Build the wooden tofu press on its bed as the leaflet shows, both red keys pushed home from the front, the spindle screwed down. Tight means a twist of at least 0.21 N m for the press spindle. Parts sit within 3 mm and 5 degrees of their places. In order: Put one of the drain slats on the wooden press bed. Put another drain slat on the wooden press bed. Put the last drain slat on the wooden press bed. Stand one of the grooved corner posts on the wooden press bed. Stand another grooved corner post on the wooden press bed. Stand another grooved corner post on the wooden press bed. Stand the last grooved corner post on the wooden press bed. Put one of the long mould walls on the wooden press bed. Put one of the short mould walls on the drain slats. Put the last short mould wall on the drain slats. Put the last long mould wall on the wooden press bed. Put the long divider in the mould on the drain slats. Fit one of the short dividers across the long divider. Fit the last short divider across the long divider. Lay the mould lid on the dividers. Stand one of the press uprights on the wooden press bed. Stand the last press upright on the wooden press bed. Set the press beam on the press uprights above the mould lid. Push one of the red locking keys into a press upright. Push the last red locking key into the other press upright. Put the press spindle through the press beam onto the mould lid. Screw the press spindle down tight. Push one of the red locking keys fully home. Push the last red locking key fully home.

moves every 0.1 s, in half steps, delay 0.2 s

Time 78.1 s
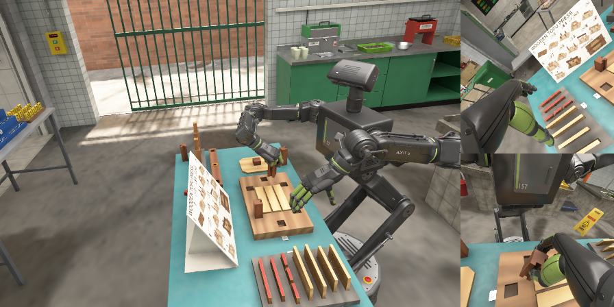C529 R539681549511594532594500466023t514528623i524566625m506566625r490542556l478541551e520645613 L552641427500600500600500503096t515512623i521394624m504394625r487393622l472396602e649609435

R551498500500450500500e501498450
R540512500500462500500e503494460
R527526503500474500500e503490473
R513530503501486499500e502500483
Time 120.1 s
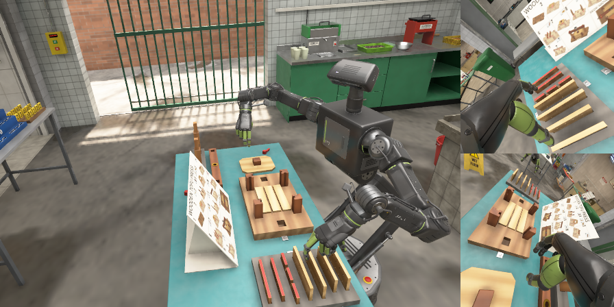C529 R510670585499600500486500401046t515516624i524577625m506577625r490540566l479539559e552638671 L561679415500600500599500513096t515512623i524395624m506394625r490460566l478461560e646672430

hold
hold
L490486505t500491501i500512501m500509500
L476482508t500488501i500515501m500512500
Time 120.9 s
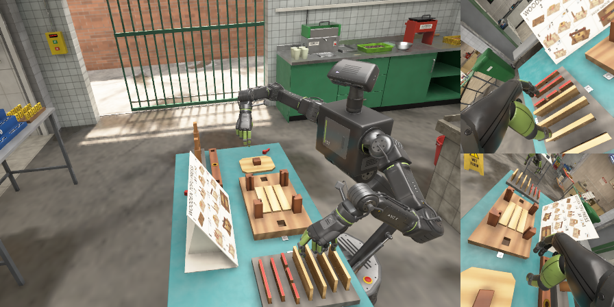C529 R511670585499600500486500401046t515516624i524577625m506577625r490540566l479539559e552638670 L554680417500600500599500513077t515499624i524410625m506406625r490460566l478461560e641672430

L479540508t500488500i500512500m500512500
L496528504t500489500i500512500m500512500
Lt500490500i500512500m500512500
L503502500t500491500i500506500m500512500
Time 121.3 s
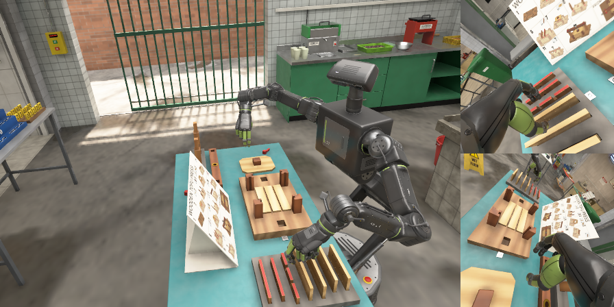C529 R510671585499600500486500401046t515516624i524577625m506577625r490540566l479539559e552638671 L546691420500600500599500512047t515485624i524425625m506422625r490460566l478461560e635678433

Lt500490500i500505500m500505500
L501498501t500497500m500505500
Lt500496500
Lt500497499i500503499m500503499l501500499
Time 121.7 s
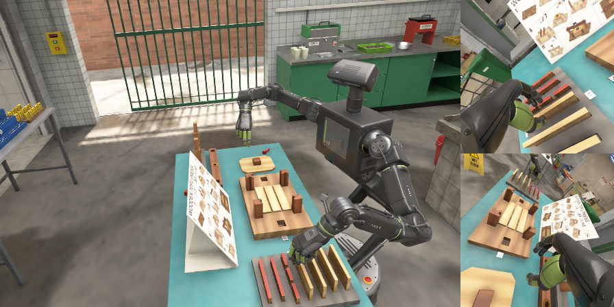C529 R510670585499600500486500401046t515516624i524577625m506577625r490540566l479539559e552638671 L546692420500600500599500512026t515475625i524434626m506433625r490460566l478461560e636679433

L501500501t500497500i500501500m500501500
L503514500t500494498i499503499m500503499r500499499
L504528498499498501500t500501500i500499500m500499500r500499500
L504534498t500501500m500499500
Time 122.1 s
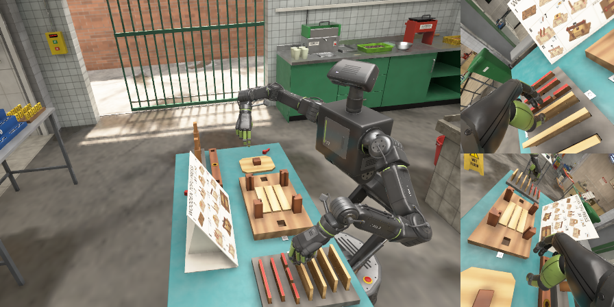C529 R510670585499600500486500401046t515516624i524577625m506577625r490540566l479539559e552638671 L546692420500600500599500512019t515470624i524437625m506436625r490460566l479461560e636679433

L503534500t500499501i500503501m500504501r500500501
L501526501m500504500
L501514501t500496500i500505500m500505500
L501506501t500496500i500506500m500506500
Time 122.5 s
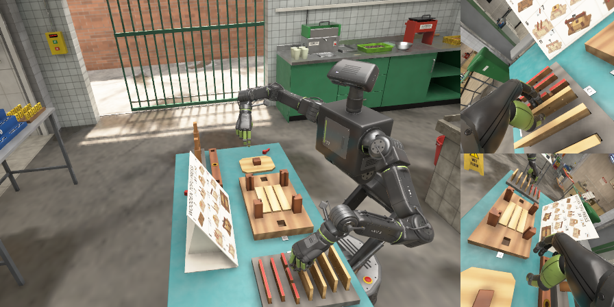C529 R510670585499600500486500401046t515516624i524577625m506577625r490540566l479539559e552638671 L547700419499600499599501513016t515469624i524438626m506438626r490460566l479461559e638682434

Lt500496500i500506500
Lt500496500i500506500m500505500
Lt500496499i500502499m500501499
Lt501489496i499504497m500504497r500500498l500499498
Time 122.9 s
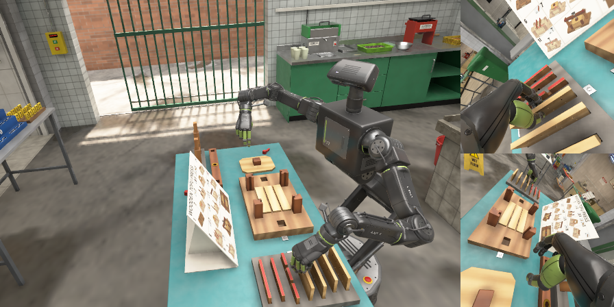C529 R510670585499600500486500401046t515516624i524577625m506577625r490540566l479539559e552638671 L547702419499600499599501513008t515466625i524444626m506444626r490460566l479461559e639683435

Lt502482493i498507496m500506496r500500497l500500497
L503494500i498509496m500507496
L501470501m499508496r500500497l501500497
L499442507i498510497r500500497
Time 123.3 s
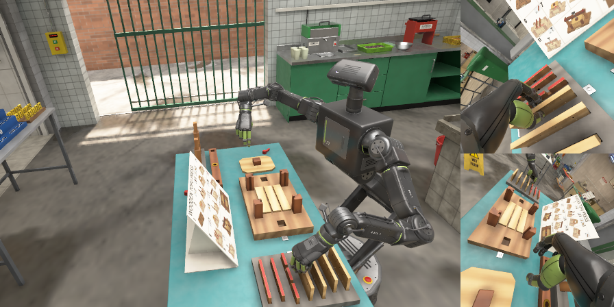C529 R510670585499600500486500401046t515516624i524577625m506577625r490540566l479539559e552638671 L547702419499600499599501513005t515464624i524444625m507444625r490460564l479461557e639683435

L492422527l501499498
L483414552r500500497l500500498
L473422578
L466436598r500500497l500500498
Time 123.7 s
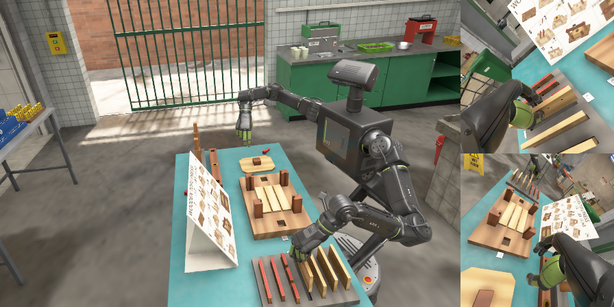C529 R510670585499600500486500401046t515516624i524577625m506577625r490540566l479539559e552638671 L545690423499600499599501513005t515464624i524444626m506444625r490460561l479460555e636680433

L463454611501500499500
L462464616
L462474616r499499499l500499499
L462478618e419490527
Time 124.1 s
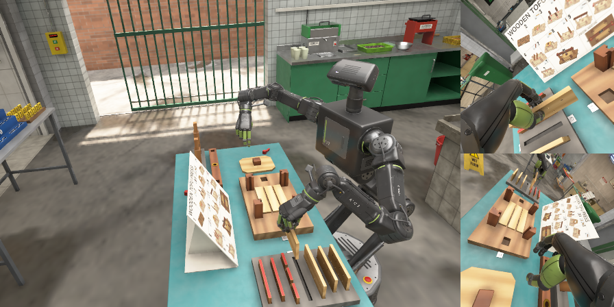C529 R510671585499600500486500401046t515516624i524577625m506577625r490540566l479539559e552638670 L538678445500600500599500514005t515464624i524444626m506444625r491460558l479460552e621677434

L462480618500502500500e423472523
L462482618r500499499l500499499e426464523
L463482617e427460528
L462482618e425448533
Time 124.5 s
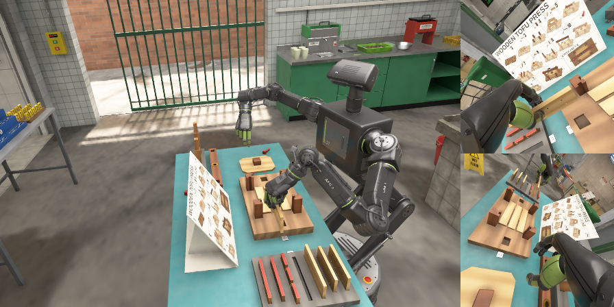C529 R510671585499600500486500401046t515516624i524577625m506577625r490540566l479539559e552638671 L530674467500600499599500513005t515464624i524444626m506444625r490459557l479459552e604674440

L460482617r500498499e423452544
L462482616e424452553
L464480613e427452561
L468480603e437460562
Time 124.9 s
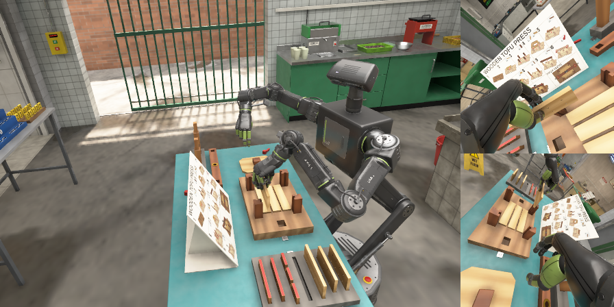C529 R510671585499600500486500401046t515516624i524577625m506577625r490540566l479539559e552638671 L520670496500600499599500513005t515464624i524444626m506444625r490458556l478459551e588664447

L474496581
L483512555
L495520527
L501520508
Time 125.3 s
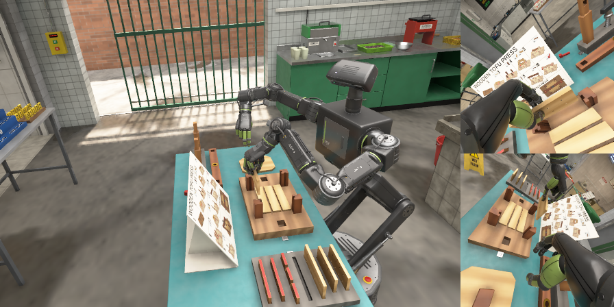C529 R510671586499600500486500401046t515516624i524577625m506577625r490540566l479539559e552639671 L514668514500600499599500513005t515464624i524444626m506444625r490457556l478459551e574656461

L501512499
L503502497
hold
hold
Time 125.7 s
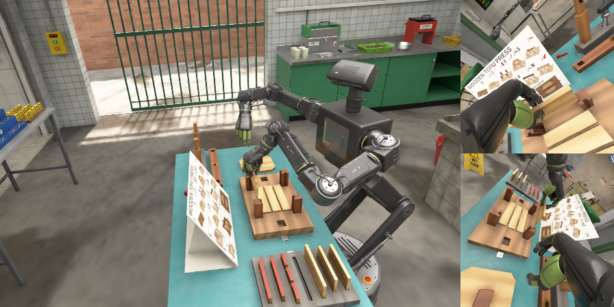C529 R510671585499600500486500401046t515516624i524577625m506577625r490540566l479539559e552639670 L513672518500600500599500513005t515464624i524444626m506444625r490457556l478459551e573659463

hold
hold
hold
L504498496
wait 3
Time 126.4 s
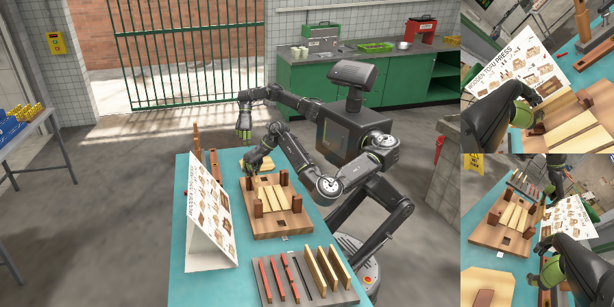C529 R510671586499600500486500401046t515516624i524577625m506577625r490540566l479539559e552639670 L513672518500600500599500513005t515464624i524444626m506444625r490457556l478459551e573659463

hold
Li497510496m500508497
hold
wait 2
L501510501503498503500
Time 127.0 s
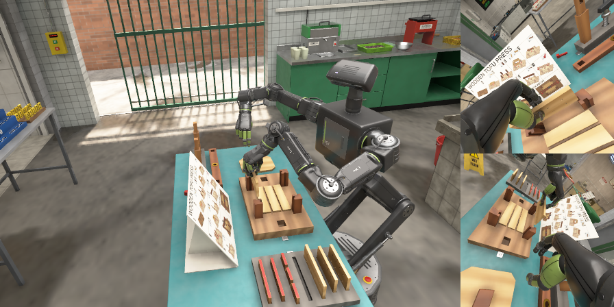C529 R510671585499600500486500401046t515516624i524577625m506577625r490540566l479539559e552639670 L513672518500600500599500513005t515464624i523444626m506444625r490457556l478459551e573659463

L501522501504496504500
L503524500
L503516500
L503510500
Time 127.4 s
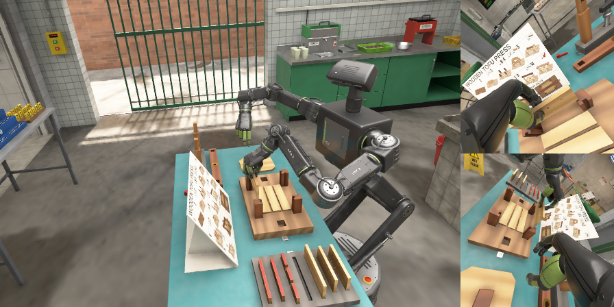C529 R510671586499600500486500401046t515516624i524577625m506577625r490540566l479539559e552639670 L513676518499600502599501515005t515464624i523444626m506444625r490457556l478459551e574661462

L501506499
hold
hold
hold
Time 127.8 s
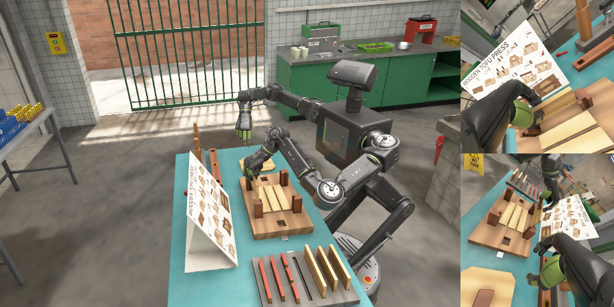C529 R510671586499600500486500401046t515516624i524577625m506577625r490540566l479539559e552639670 L512678518498600502599501515005t515464624i523444626m506444625r490457556l478459551e575663462

L503486500
L503474500
L503472500
L503478500
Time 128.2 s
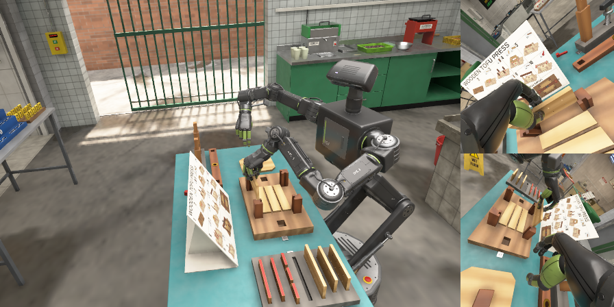C529 R510671585499600500486500401046t515516624i524577625m506577625r490540566l479539559e552639670 L512677518498600502599501515005t515464624i523444626m506444625r490457556l478459551e574663462

hold
L503494497
hold
hold
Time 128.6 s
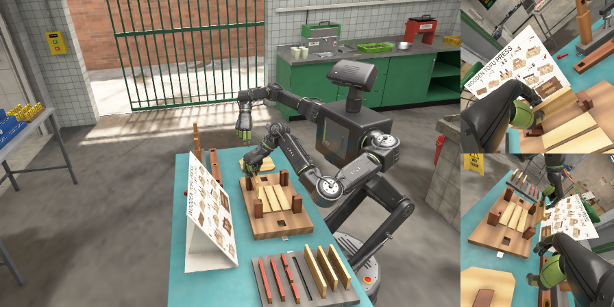C529 R510671586499600500486500401046t515516624i524577625m506577625r490540566l479539559e552639670 L512673518498600502599501515005t515464624i523445626m507444625r490457556l478459551e574660463

hold
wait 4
L503512500499500504500
L503524500499502507500
L503524500
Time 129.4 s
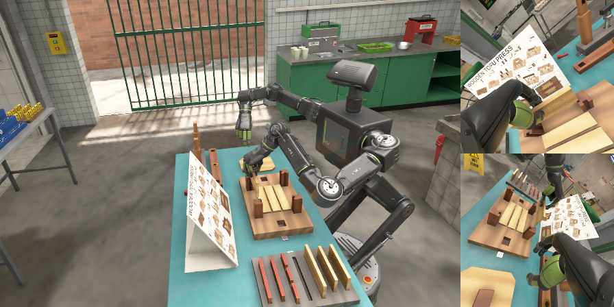C529 R510671585499600500486500401046t515516624i524577625m506577625r490540566l479539559e552639670 L512673518498600502599502515005t515464624i523445626m507444625r490457556l478459551e574660463

L504514498
hold
L501500499
hold
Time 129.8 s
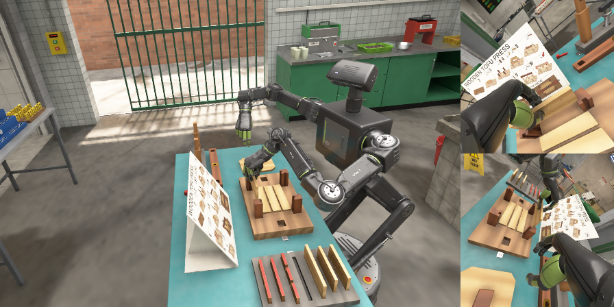C529 R510671585499600500486500401046t515516624i524577625m506577625r490540566l479539559e552639670 L512678518495600501599504514005t515464624i523445626m507444625r490457556l478459551e575664461

hold
L504518498
L504538498
L504548498
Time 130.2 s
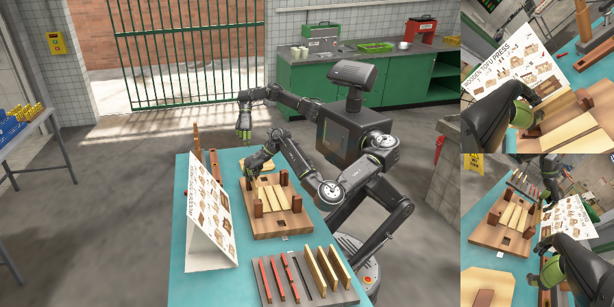C529 R510671586499600500486500401046t515516624i524577625m506577625r490540566l479539559e552639670 L512679518495600501599504514005t515464624i523445626m507444625r490457556l478459551e575664461

L503548500
L503548500
L503540500e510516498
L503528500
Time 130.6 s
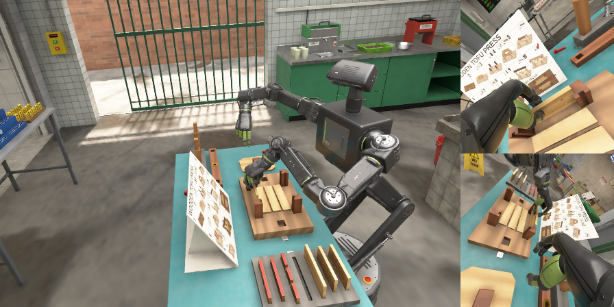C529 R510671585499600500486500401046t515516624i524577625m506577625r490540566l479539559e552639670 L512690518496600501599504514005t515464624i523445626m507444625r490457556l478459551e578670461

L501514499t501488496i499507497m499506497
L501506499t500496499i500502499m500502499
Lt500501500i500499500m500499500
Lt500503500i500497500m500497500
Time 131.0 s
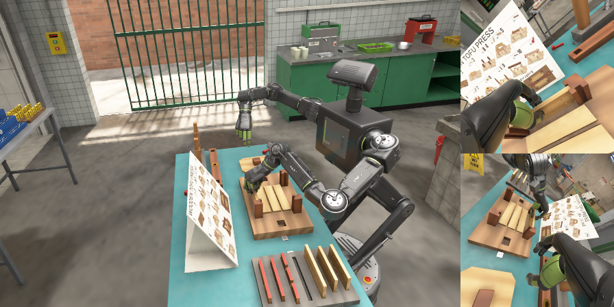C529 R510671585499600500486500401046t515516624i524577625m506577625r490540566l479539559e552638671 L512695518496600501599504514005t515465624i523444626m506444625r490457556l478459551e580673460

Lt500505500i500495500m500495500
Lt500506500i500492500m500492500r500502504l500500503
Lt500503500i500494500m500494500r500501503l500501503
Li500497500m500497500r500502507l501502506
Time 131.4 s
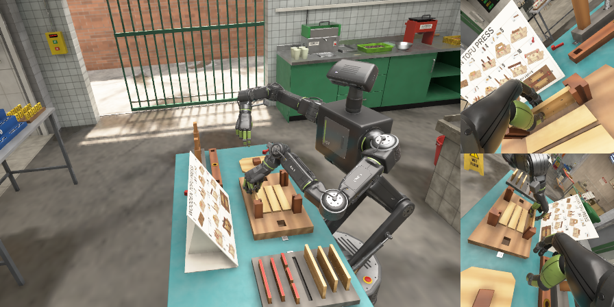C529 R510671586499600500486500401046t515516624i524577625m506577625r490540566l479539559e552638671 L512695518496600501599504514014t515469624i523440626m506440626r490457556l478459551e580673460

Lr500500504l500501503
Lr500500504
Lr500500502l500500502
Lr500500502
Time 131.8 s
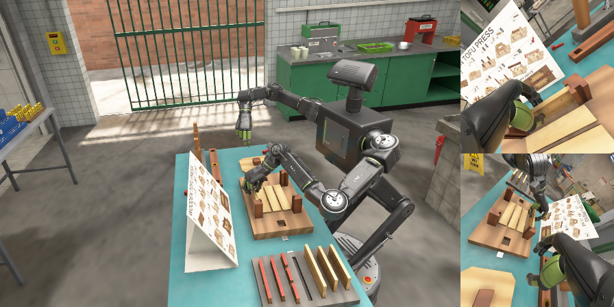C529 R510671585499600500486500401046t515516624i524577625m506577625r490540566l479539559e552638671 L512695518495600501599504514020t515471624i523436626m506436626r490459562l478460556e580673460

hold
L504494498r500501501l500500502
L503470497r500501501
L505448491r500501501
L522444466l501501501
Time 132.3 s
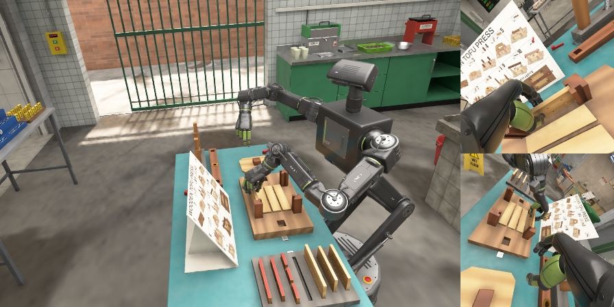C529 R510671585499600500486500401046t515516624i524577625m506577625r490540566l479539559e552638671 L512695518496600501599504514020t515471624i523436626m506436626r490459565l478460559e580673460

L541452432
L555464407501500499500
L562476394500500497500
L564482391e589488424
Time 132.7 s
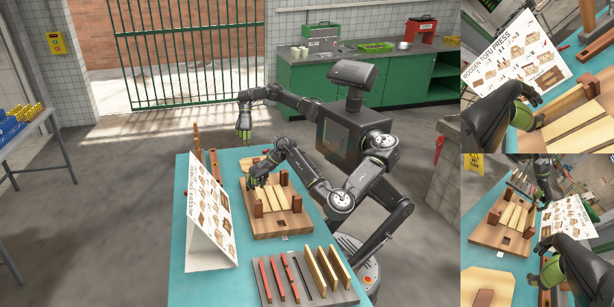C529 R510671586499600500486500401046t515516624i524577625m506577625r490540566l479539559e552638671 L518684508495600501599505514020t515471624i523436626m506436626r490460566l479461560e582668455

L566486393500500497500e599484427
L566490390
L564494391500500497500
L566496390
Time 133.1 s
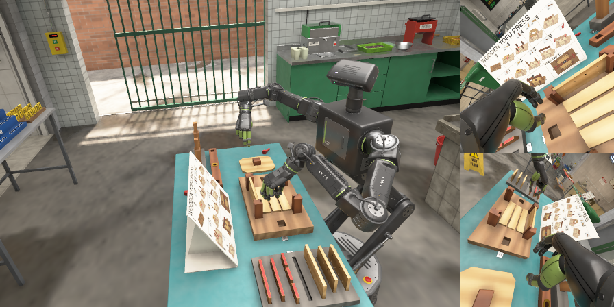C529 R510671585499600500486500401046t515516624i524577625m506577625r490540566l479539559e552638671 L530681488496600501599504514020t515471624i523436626m506436626r490460566l479461560e601666438

L566500390500500497500
L566504390
L563506393
L564510391500500497500
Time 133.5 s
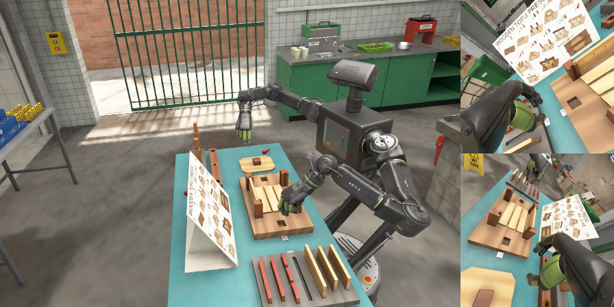C529 R510670585499600500486500401046t515516624i524577625m506577625r490540566l479539559e552639671 L545681461498600501599502514020t515471624i523436626m506436626r490460566l479461560e628662428

L563516393
L560520396
L558524402
L548528422499500499500
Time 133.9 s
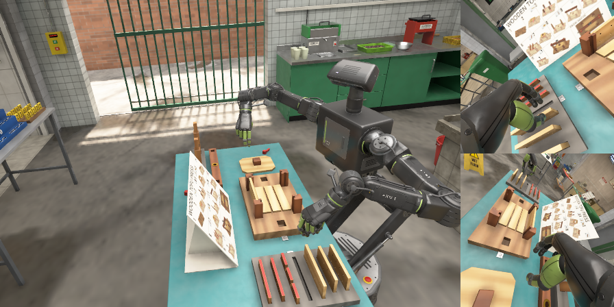C529 R511670585499600500486500401046t515516624i524577625m506577625r490540566l479539559e552638670 L559684438500600501599500513020t515471624i523436626m506436626r490460566l479461560e654653427

L535532443
L519530469
L506524490
L500512500
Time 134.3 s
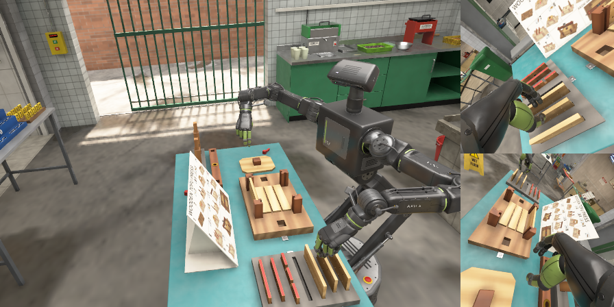C529 R511670585499600500486500401046t515516624i524577625m506577625r490540566l479539559e552638670 L568690423500600500599500513020t515471624i523436626m506436626r490460566l479461560e666642430

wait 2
L501498501
L501500501
L499514501
L497530503
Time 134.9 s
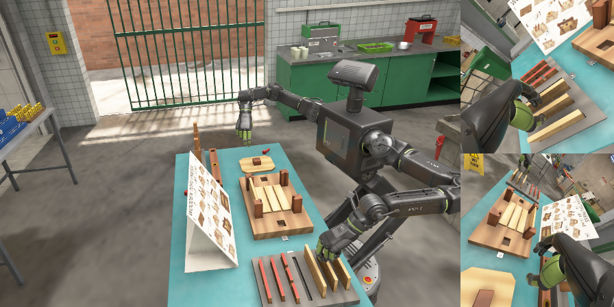C529 R511670585499600500486500401046t515516624i524577625m506577625r490540566l479539559e552638670 L568693422500600500599500513020t515471624i523436626m506436626r490460566l479461560e667642430

L497536503
L499534501t500496501i500506500m500506500
L500526500
L500514500t500496500i500506500m500506500
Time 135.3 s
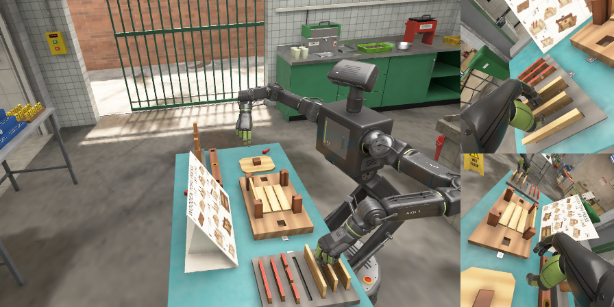C529 R511670585499600500486500401046t515516624i524577625m506577625r490540566l479539559e552638670 L567698422500600500599500513020t515471624i523436626m506436626r490460566l479461560e666643430

L501506501t500494500i500506500m500506500
Lt500494500i500506500m500506500
Lt500499500m500504500
Lt501493497i499503498m500503498l500500499
